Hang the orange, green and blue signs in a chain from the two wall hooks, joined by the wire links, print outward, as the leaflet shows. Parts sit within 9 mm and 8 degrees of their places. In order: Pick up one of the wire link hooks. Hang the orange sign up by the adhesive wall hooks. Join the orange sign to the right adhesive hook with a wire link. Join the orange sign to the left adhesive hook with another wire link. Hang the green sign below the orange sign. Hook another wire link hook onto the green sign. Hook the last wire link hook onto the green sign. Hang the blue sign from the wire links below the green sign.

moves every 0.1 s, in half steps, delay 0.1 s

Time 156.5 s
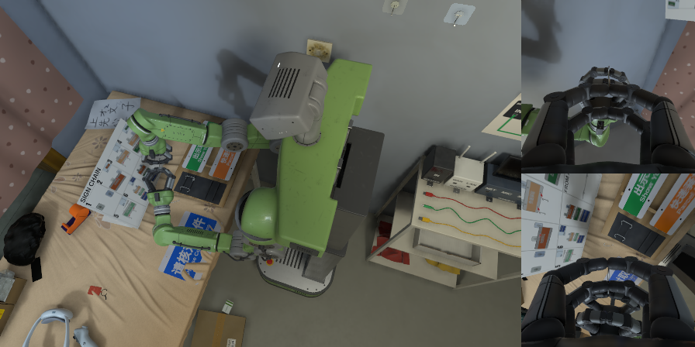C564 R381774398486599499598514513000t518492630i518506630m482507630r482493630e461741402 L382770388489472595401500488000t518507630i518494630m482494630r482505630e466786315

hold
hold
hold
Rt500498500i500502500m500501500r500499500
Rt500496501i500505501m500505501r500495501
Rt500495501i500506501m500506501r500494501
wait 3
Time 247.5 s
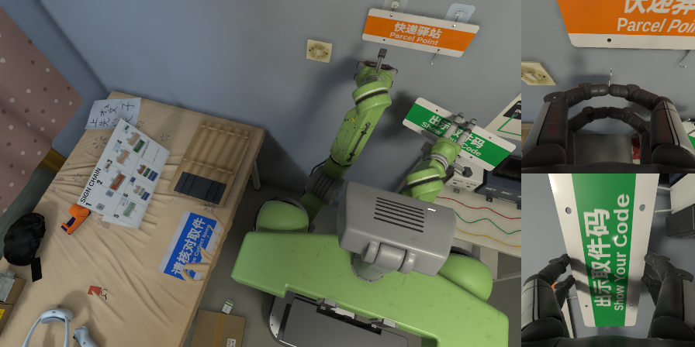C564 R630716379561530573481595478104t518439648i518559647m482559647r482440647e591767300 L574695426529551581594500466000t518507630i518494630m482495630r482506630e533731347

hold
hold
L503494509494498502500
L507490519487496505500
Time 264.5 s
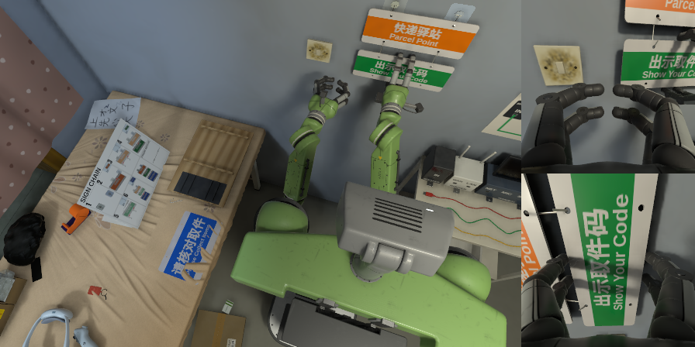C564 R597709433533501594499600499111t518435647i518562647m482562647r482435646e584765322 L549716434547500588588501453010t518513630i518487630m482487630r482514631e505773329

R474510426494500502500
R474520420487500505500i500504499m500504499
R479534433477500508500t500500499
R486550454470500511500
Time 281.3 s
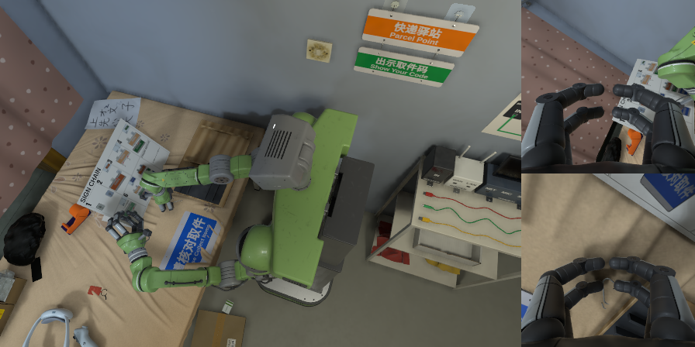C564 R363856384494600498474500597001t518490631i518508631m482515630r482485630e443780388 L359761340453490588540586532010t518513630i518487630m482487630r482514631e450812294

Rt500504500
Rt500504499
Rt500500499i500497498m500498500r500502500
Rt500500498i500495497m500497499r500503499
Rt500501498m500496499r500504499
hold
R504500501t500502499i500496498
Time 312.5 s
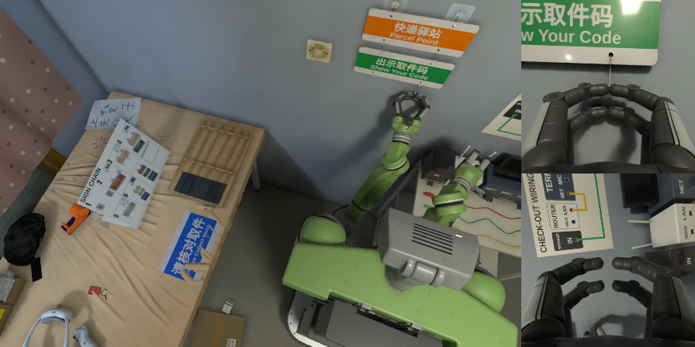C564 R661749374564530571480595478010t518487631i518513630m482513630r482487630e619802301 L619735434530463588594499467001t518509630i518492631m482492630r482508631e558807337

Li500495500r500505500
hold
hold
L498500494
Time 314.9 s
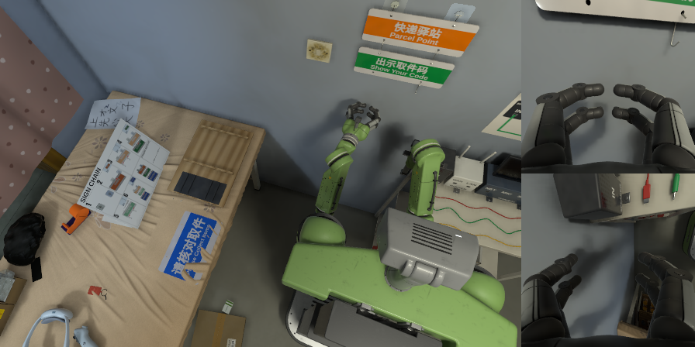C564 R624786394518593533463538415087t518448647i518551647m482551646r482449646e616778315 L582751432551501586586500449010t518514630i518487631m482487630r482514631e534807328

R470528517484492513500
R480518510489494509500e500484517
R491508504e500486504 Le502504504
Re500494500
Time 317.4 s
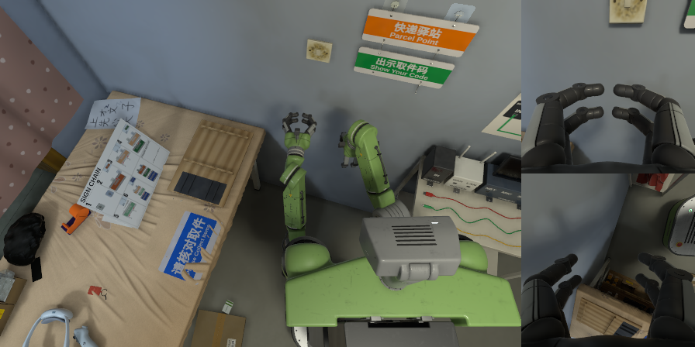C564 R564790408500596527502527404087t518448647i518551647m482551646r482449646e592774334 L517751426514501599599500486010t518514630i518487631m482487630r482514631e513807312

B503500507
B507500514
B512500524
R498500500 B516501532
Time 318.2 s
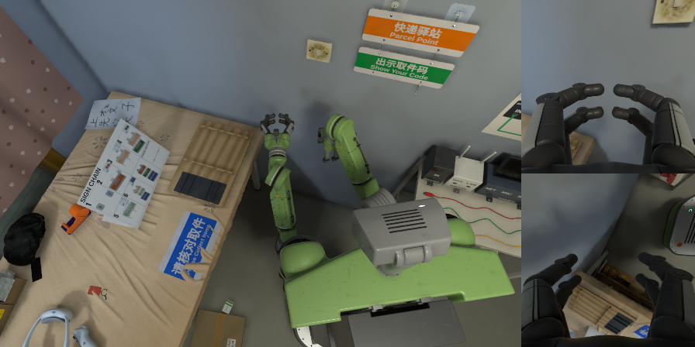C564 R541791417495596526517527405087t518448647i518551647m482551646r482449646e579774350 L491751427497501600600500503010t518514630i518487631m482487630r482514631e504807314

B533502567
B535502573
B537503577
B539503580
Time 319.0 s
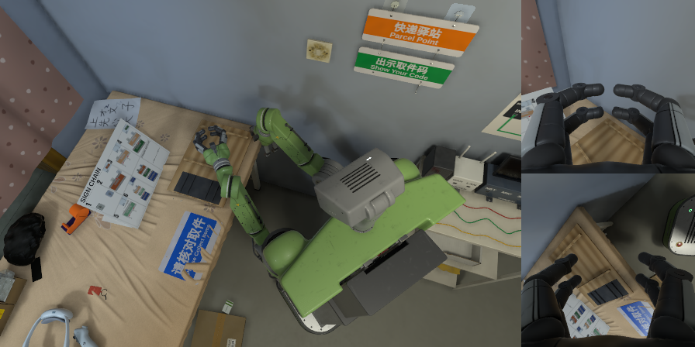C564 R472791423484596522556527422087t518448647i518551647m482551646r482449646e533774378 L423751410455501589589500545010t518514630i518487631m482487630r482514631e483807314

B541503585
B540503582
B539503580
B537503576
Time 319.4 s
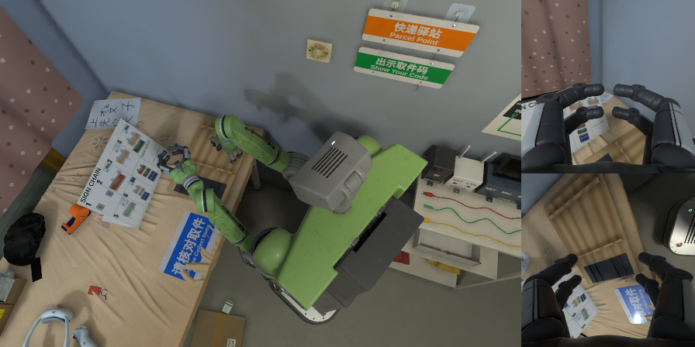C564 R435791412479596517574527438087t518448647i518551647m482551646r482449646e505774385 L390751388434501575575500566010t518514630i518487631m482487630r482514631e472807309

B534503572
B532502566
B529501560
B526501554
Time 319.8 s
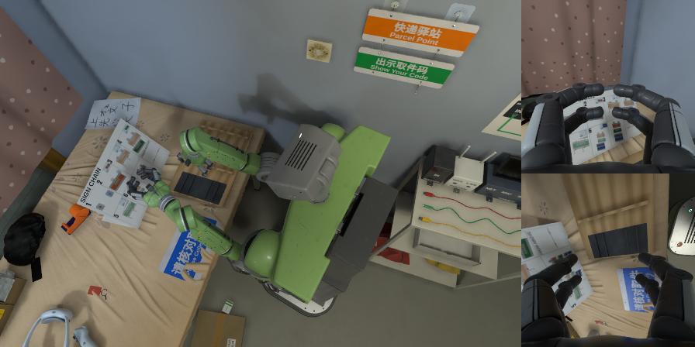C564 R406791397476596513585527454087t518448647i518551647m482551646r482449646e482774384 L367751364420501560560500580010t518514630i518487631m482487630r482514631e464807304

B522501547
B519501539
B515501531
B511500522
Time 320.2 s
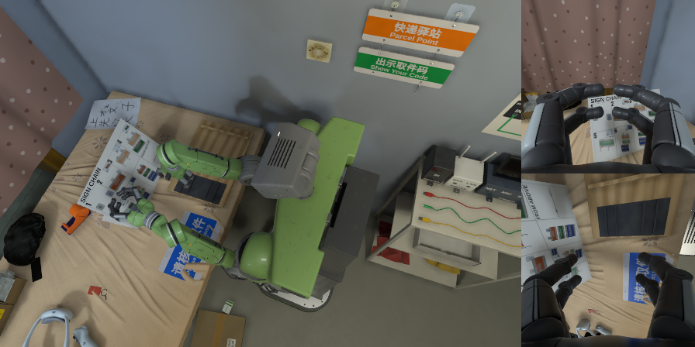C564 R390791384475596510590527466087t518448647i518551647m482551646r482449646e468774382 L356751347413501549549500587010t518514630i518487631m482487630r482514631e460807300

B507500513
hold
hold
hold
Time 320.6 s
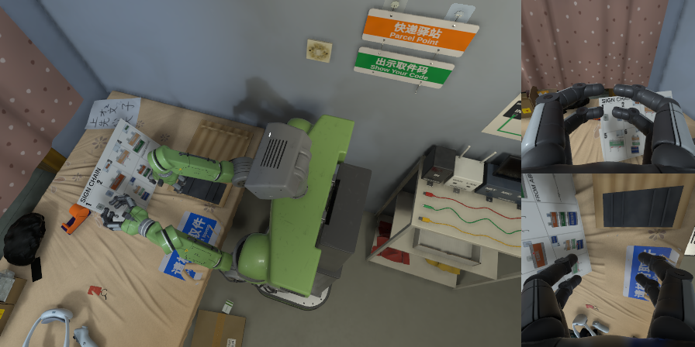C564 R386791380475596509591527469087t518448647i518551647m482551646r482449646e466774381 L353751342411501546546500589010t518514630i518487631m482487630r482514631e459807299

hold
hold
R500502500500498500500
R498510501500490500500
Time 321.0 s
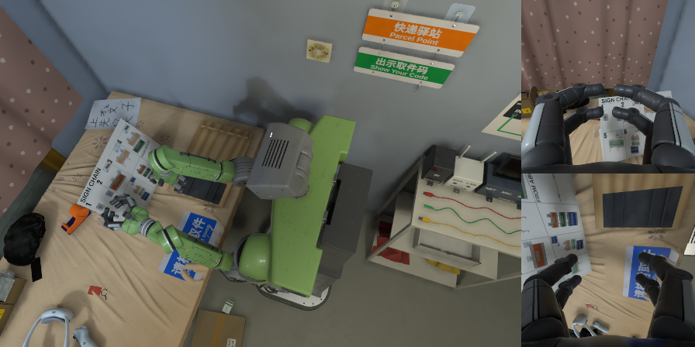C564 R386791381474596509591527469087t518448647i518551647m482551646r482449646e465774381 L353751342411501546546500589010t518514630i518487631m482487630r482514631e459807299

R496518499501480497500
R493530498501470497500e500514506
R489542498501460497500e501518508
R485550499501454497500
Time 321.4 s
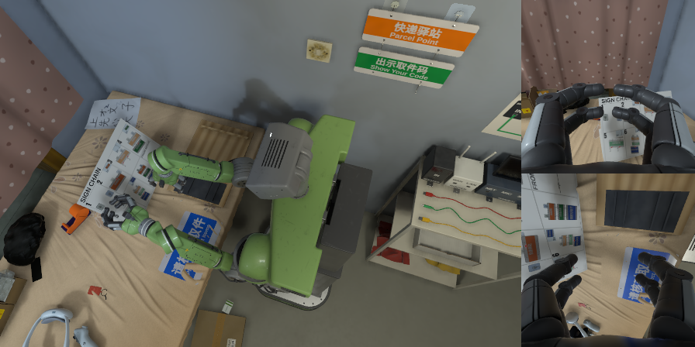C564 R385796380475597505596525485087t518448647i518551647m482551646r482449646e465777382 L353751342411501546546500589010t518514630i518487631m482487630r482514631e459807299

R482552498501450497500
R484552497501450497500
R484552497501450497500
R484552497501450497500
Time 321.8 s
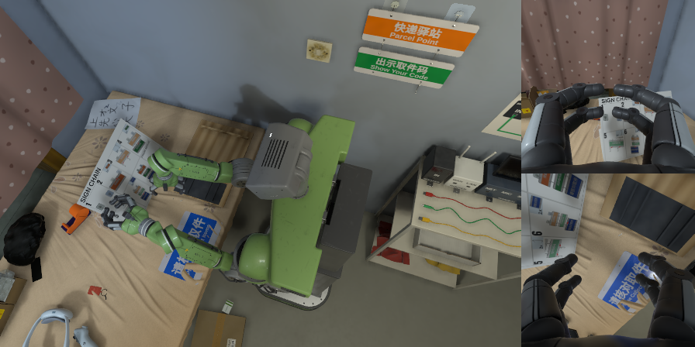C564 R381807379478597498595522520087t518448647i518551647m482551646r482449646e463781384 L353751342411501546546500589010t518514630i518487631m482487630r482514631e459807299

R484552497501450497500
R484552497501450497500
R483552500501450497500
R482552498501450497500
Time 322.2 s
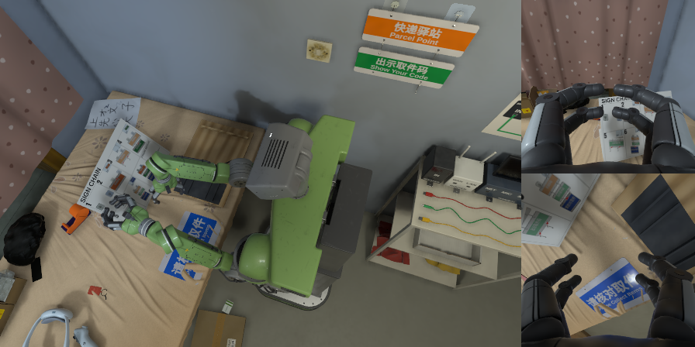C564 R377819378483598491582519554087t518448647i518551647m482551646r482449646e460783385 L353751342411501546546500589010t518514630i518487631m482487630r482514631e459807299

R484552497501450497500
R484552497501450497500
R484550497501450497500
R486546496502456499500
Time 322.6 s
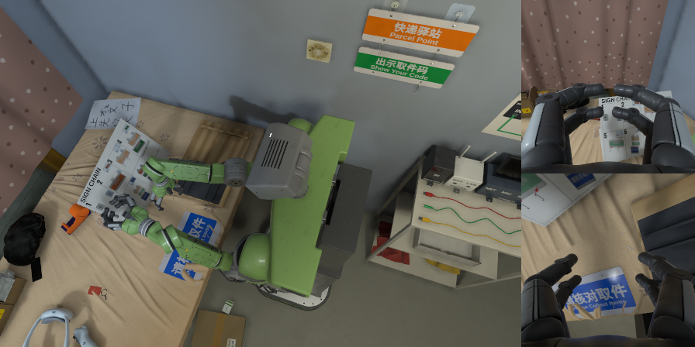C564 R373830378490599487558516580087t518448647i518551647m482551646r482449646e454783386 L353751342411501546546500589010t518514630i518487631m482487630r482514631e459807299

R489540498502462499500
R490530497502470499500
R496518499500480500500
R500508500
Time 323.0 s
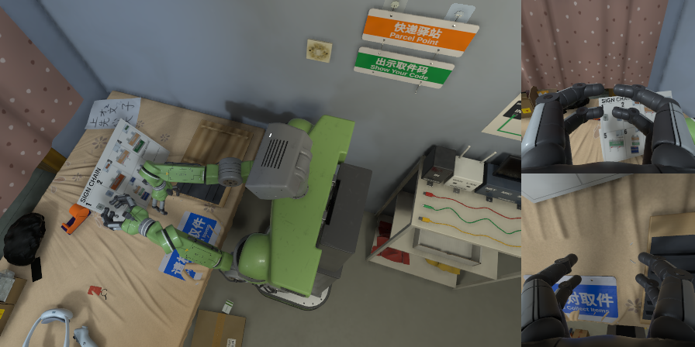C564 R370838377495599486535515592087t518448647i518551647m482551646r482449646e450782386 L353751342411501546546500589010t518514630i518487631m482487630r482514631e459807299

R503502501500498500500
hold
hold
R502516499
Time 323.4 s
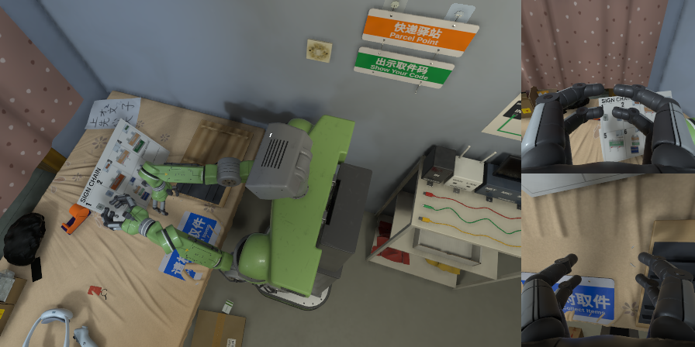C564 R370839377495599486533515593087t518448647i518551647m482551646r482449646e450782386 L353751342411501546546500589010t518514630i518487631m482487630r482514631e459807299

R504534499
R504544499
R504540499
R504530499
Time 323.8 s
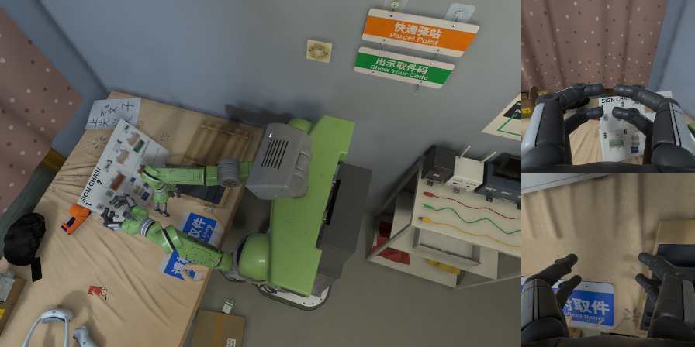C564 R370846377496599486533515593087t518448647i518551647m482551646r482449646e450786386 L353751342411501546546500589010t518514630i518487631m482487630r482514631e459807299

R504518501
R503514501
R502512499
R499506490501500502500
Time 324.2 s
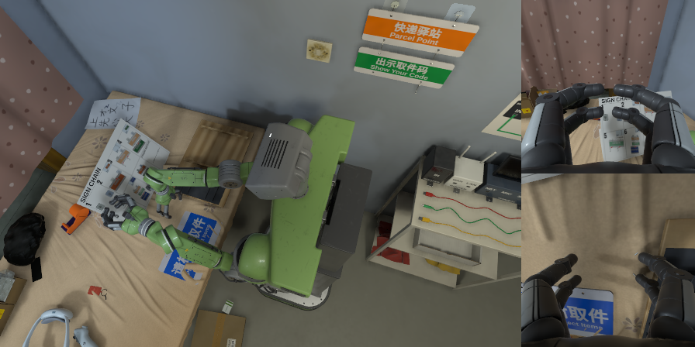C564 R370850377495599486533515593087t518448647i518551647m482551646r482449646e450787386 L353751342411501546546500589010t518514630i518487631m482487630r482514631e459807299

R495502480
R493502473
R493502473i500499500
R493502473m500498500 L503500497502504495500
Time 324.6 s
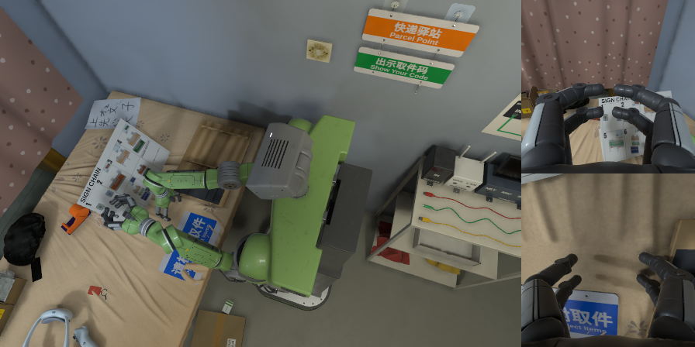C564 R369851373495599487533514593088t518448647i518552646m482553646r482449646e449787383 L353751342411501546546500589010t518514630i518487631m482487630r482514631e459807299

R495502472m500497501 L504502494505508490500
R495502472i500498501 L506506492509514482500
R494498477m500497501 L505508490511518477500
R497488484i500499500m500496501 L506508487512520475500
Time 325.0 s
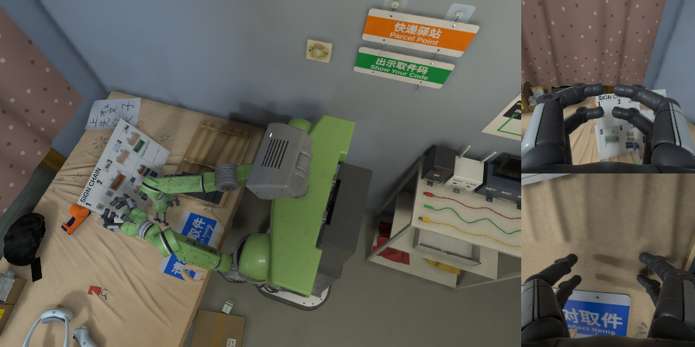C564 R367851367495599487533514593087t518448647i518552647m482554646r482449646e447785381 L354752341415506553552491585010t518514630i518487631m482487630r482514631e457805297

R501476496t500502500i500497500m500496501r500503501 L508508487512522473500
R503468508501500502500t500508500i500492499m500493500r500509499 L508508487512522473500
R503464516503500503500t500511495i500488493m500489494r500512494 L509508489512522473500
R503460527510500503500t500509494i500488490m500489492r500512490 L509508489512522473500
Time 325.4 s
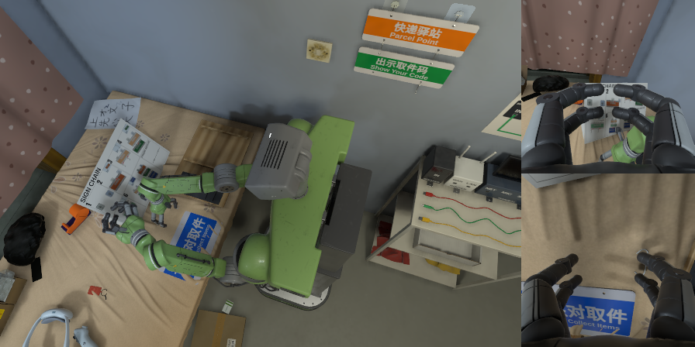C564 R366846367494599487533514593077t518453647i518546646m482547647r482454646e448784381 L355755338427516566561473574010t518514630i518487631m482487630r482514631e453800294

R502458535514502504500t500506493i500488486m500489487r500512486 L506508487512522473500
R501456540516502503500t500506492i500489490m500489488r500511489 L506510487512522473500
R503458539516500503500t500511490i500489494m500489492r500510494 L506510487512522473500
R503464533514500504500i500491498m500490496r500509498 L507510489512522473500
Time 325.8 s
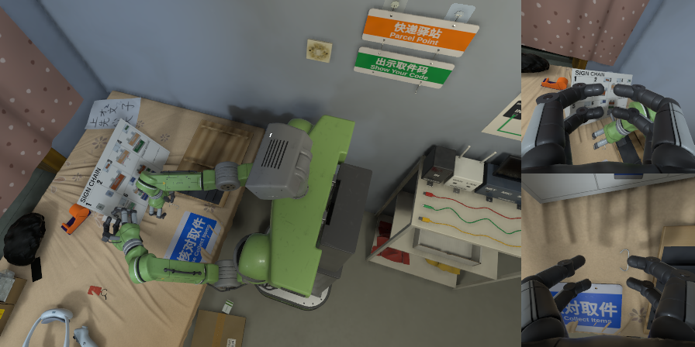C564 R366837374491600497533506594050t518464637i518530632m482531633r482470632e449781382 L356757336442523578565454561010t518514630i518487631m482487630r482514631e448795290

R504474524511500502500t500506495m500494499r500506499 L509508489512522473500
R504486511t500504498m500496499 L507506489510520475500
Rt500504499m500498500 L505506490509516478500
R501498502t500500501i500498499m500497499r500502499 L504506492507512483500
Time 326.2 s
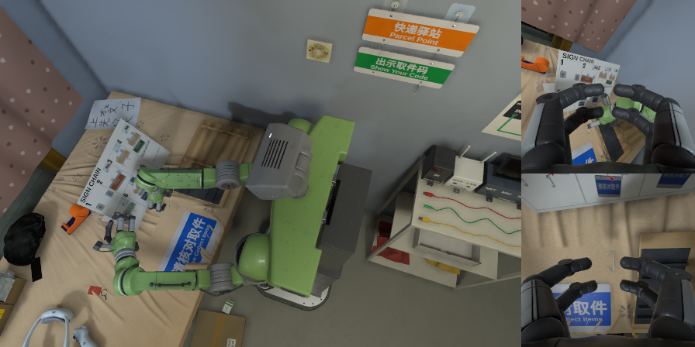C564 R366833378490599503533500594033t518474630i518523631m482523630r482477630e449780382 L358759333461525588562436546010t518514630i518487631m482487630r482514631e443790287

Rt500501499i500495498m500494498r500505498 L505504496505508490500
Rt500501500i500499500m500499500r500500501 L504502501502504495500
Rt500504499i500497499m500497500r500503500
Rt500503500i500503501m500503501r500498501
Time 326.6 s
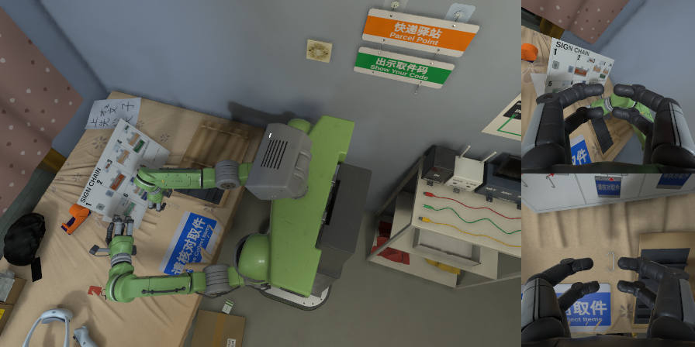C564 R366833379490599503533500594029t518475630i518520630m482520630r482479630e449779382 L358760333466525590560431542010t518514630i518487631m482487630r482514631e442789286

hold
R503502501
R499516503499500498500
R494536506
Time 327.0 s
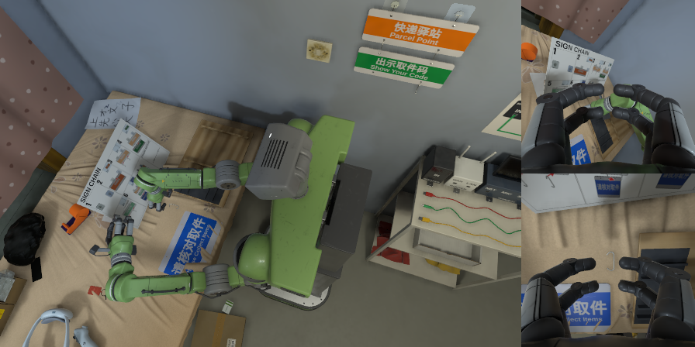C564 R366834379490599503533500594029t518477630i518522631m482522630r482478630e449780382 L358760333466525590560432542010t518514630i518487631m482487630r482514631e442789286

R491554510499500496500
R489564512499500496500 L503498501
R491554510
R494542506499500498500
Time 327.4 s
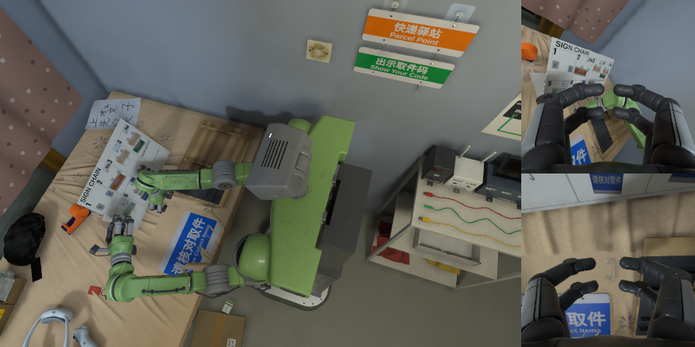C564 R364845380494600503533500594029t518477630i518523631m482522630r482478630e445782383 L358760333466525590560432542010t518514630i518487631m482487630r482514631e442789286

R497530503
R501522502
R501520502
R501520502
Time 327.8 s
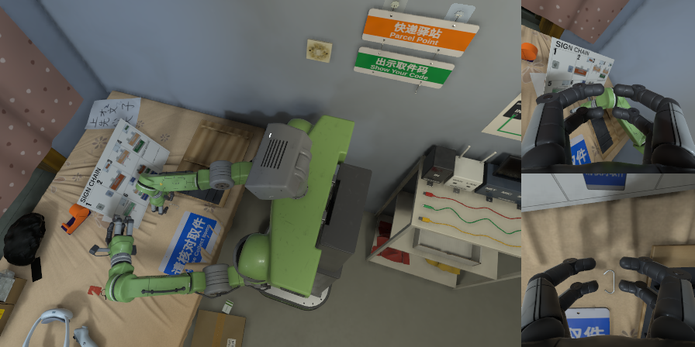C564 R363852381495600503533499594029t518477630i518523631m482522630r482478630e443782383 L358760333466525590560432542010t518514630i518487631m482487630r482514631e442789286

R503520501
R503516501
R503510501
R503502501
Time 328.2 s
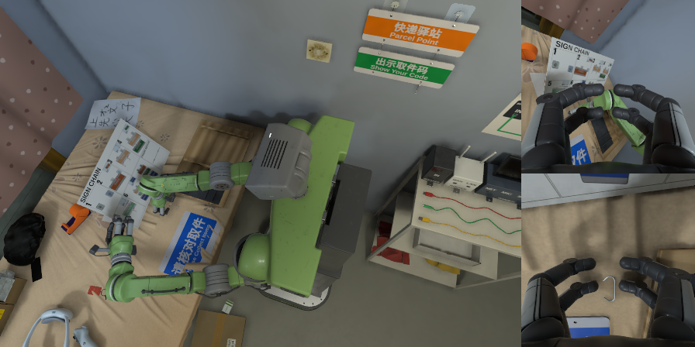C564 R362856381495600503533499594029t518477630i518523631m482522630r482478630e443783383 L358760333466525590560432542010t518514630i518487631m482487630r482514631e442789286

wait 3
R503500501
hold
R503502501
hold
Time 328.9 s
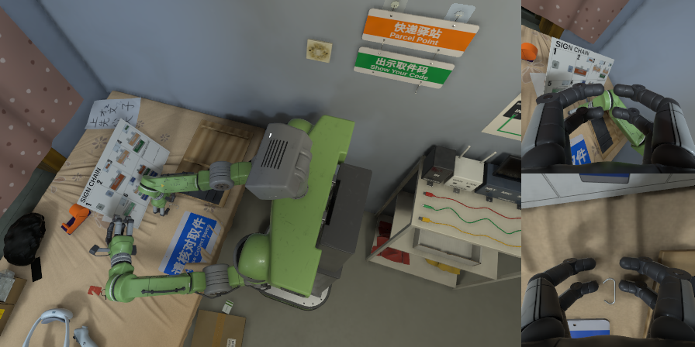C564 R362857381494600503533499594029t518477630i518523631m482522630r482478630e442783383 L358760333466525590560432542010t518514630i518487631m482487630r482514631e442789286

Rr500499501
Rt500503501i500497500m500498501r500502501
Rt500505501i500495500m500496501r500504501
Rt500505500i500495500
Rt500504500i500495500m500495500r500505500
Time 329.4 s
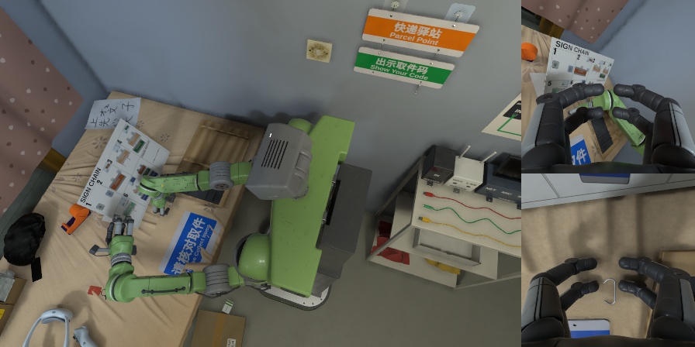C564 R362856381494600502533500594022t518481631i518520631m482520630r482480630e442783383 L358760333466525590560432542010t518514630i518487631m482487630r482514631e442789286

Ri500495500m500495500r500505500
Rt500502500i500495500m500495500r500505500
Rt500503500i500495500m500496501r500504501
Rt500504500i500495500m500500501r500499501
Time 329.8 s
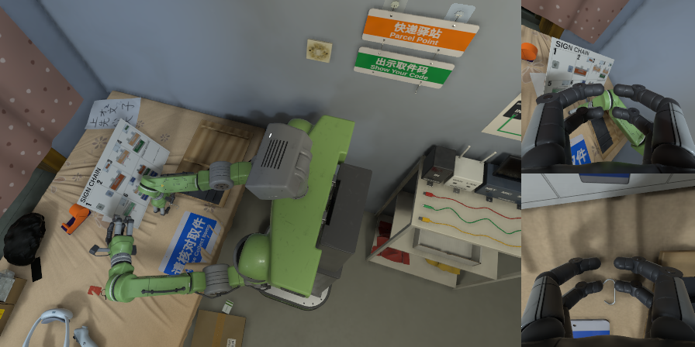C564 R362857381494600502533500594014t518484631i518514631m482515630r482485630e442783383 L358760333466525590560432542010t518514630i518487631m482487630r482514631e442789286

Rt500504500i500495500r500499500
Rt500504500i500495500
Rt500504500i500495500
Rt500504499i500495500m500501500
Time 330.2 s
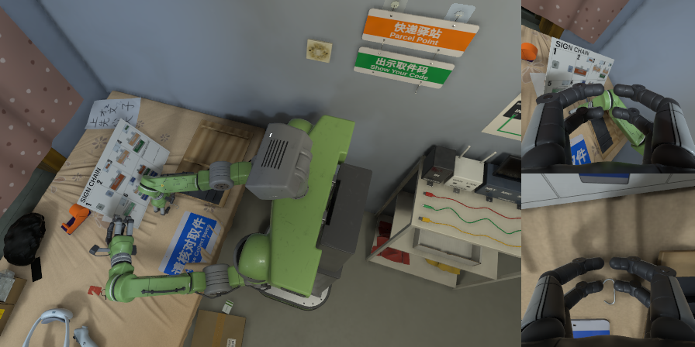C564 R362857381495600502533499594003t518489631i518508631m482515630r482485630e442783383 L358760333466525590560432542010t518514630i518487631m482487630r482514631e442789286

Rt500504500
Rt500504500
Rt500504500
Rt500500499i500497498m500498500r500501500
Rt500500498i500495497m500497499r500503499
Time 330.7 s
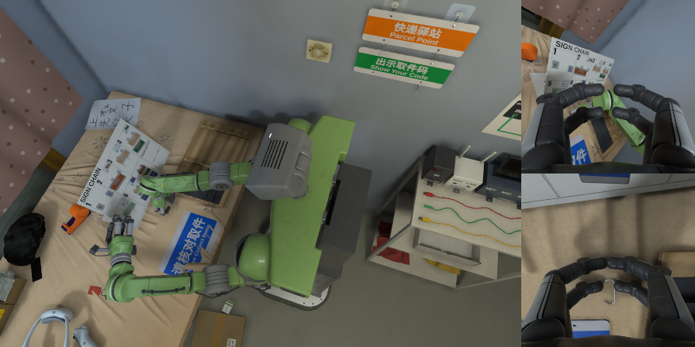C564 R362857381494600502533499594000t518492631i518505631m482515630r482485630e442783383 L358760333466525590560432542010t518514630i518487631m482487630r482514631e442789286

R504502501t500501498i500494497m500496499r500504499
hold
Ri500496498
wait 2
R504490501
R504478501
R503468501i500497498
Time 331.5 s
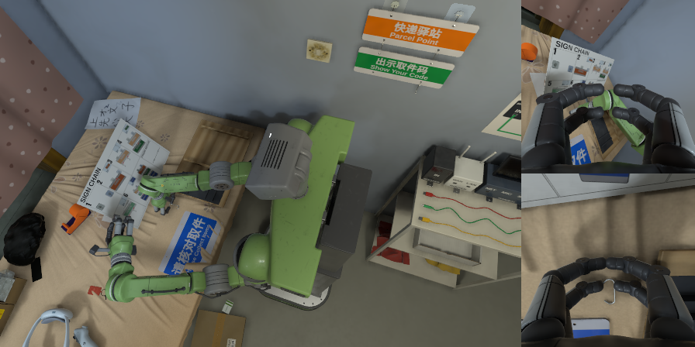C564 R362855381495600502533500594000t518492631i518504631m482515630r482485630e443783383 L358760333466525590560432542010t518514630i518487631m482487630r482514631e442789286

R503464501
R503452501t500502499
R504440501498502501500
R505434502498510501500t500501499
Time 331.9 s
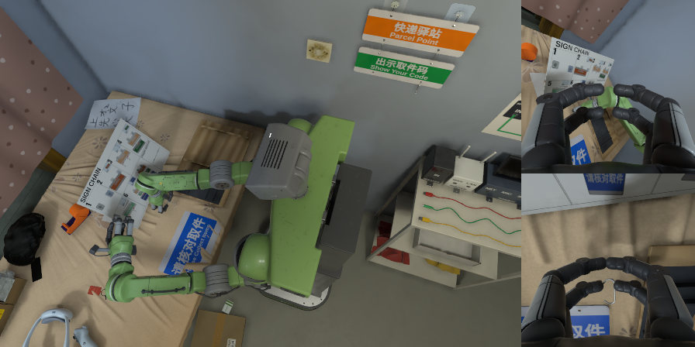C564 R362845381494600502534500594000t518492631i518504631m482515631r482485630e444780383 L358760333466525590560432542010t518514630i518487631m482487630r482514631e442789286

R510434503497516503500
R510442505497520503500
R512450504497524503500
R510454503497524503500i500498498
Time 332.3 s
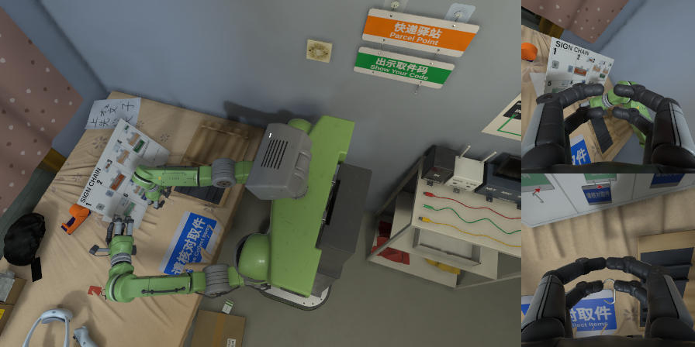C564 R364833381491600501546503588000t518491631i518504631m482515631r482485630e446778384 L358760333466525590560432542010t518514630i518487631m482487630r482514631e442789286

R511460502495524504500
R510462505495524504500
R512462504497524503500t500501499
R510460505497524503500 L504500499502504495500
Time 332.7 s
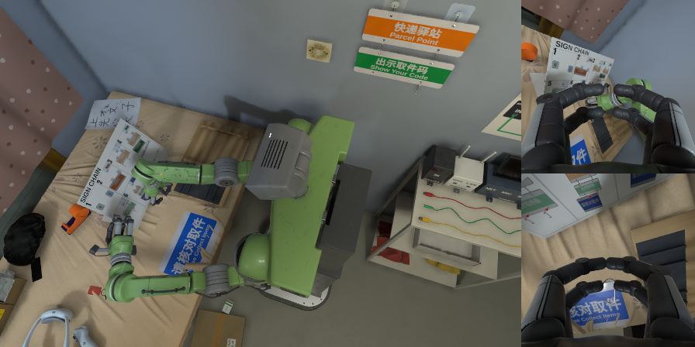C564 R365825382488599500561507579000t518491630i518504630m482515631r482485630e449778384 L358760333466525590560432542010t518514630i518487631m482487630r482514631e442789286

R510460503497524503500 L505504496505510490500
R510462505497524503500 L506508492509514482500
R512464504495524504500 L506510492511518477500
R512462504495524504500 L507510491512520473500
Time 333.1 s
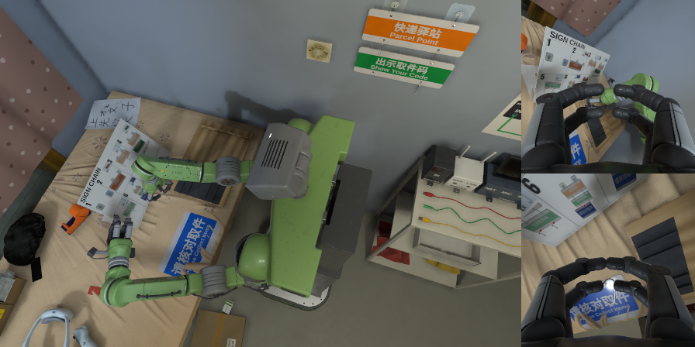C564 R367817383485599499574512567000t518491630i518504630m482515631r482485630e451777385 L359762331477523595554422532010t518514630i518487631m482487630r482514631e439787284

R510460503497524503500 L507512491512522473500
R511462502497524503500 L507514491514522472500
R511460502496524506500 L510516492514522472500
R510460505496524506500 L516522503512522473500
